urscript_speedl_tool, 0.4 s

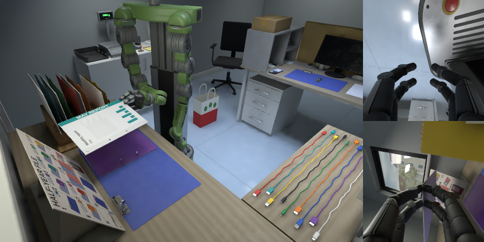R -273 517 949, -61 -29 -74, -33 94 -9, 0, tips 18 -6 147, 18 6 145, -18 6 145, -18 -6 146. L 34 1172 1344, 26 94 24, -71 2 70, 29, tips 18 23 146, 18 -22 147, -18 -22 147, -18 22 147. Base. Camera 1576, 1 55 84, 100 -1 0

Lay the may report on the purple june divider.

speedl(in_tool([-0.064, 0.142, -0.149, -0.35, 0.27, 0.17]), a=5) # right
rq_move(255) # right
set_thumb([0.000, 0.000, 0.000]) # right
set_index([0.000, 0.003, 0.001]) # right
set_middle([0.000, 0.000, 0.000]) # right
set_ring([0.000, 0.000, 0.000]) # right
speedl(in_tool([0.000, 0.000, 0.000, 0.00, 0.00, 0.00]), a=5) # left
rq_move(196) # left
set_thumb([0.000, 0.000, 0.000]) # left
set_index([0.000, 0.000, 0.000]) # left
set_middle([0.000, 0.000, 0.000]) # left
set_ring([0.000, 0.000, 0.000]) # left
set_base([0.000, 0.000, 0.000])
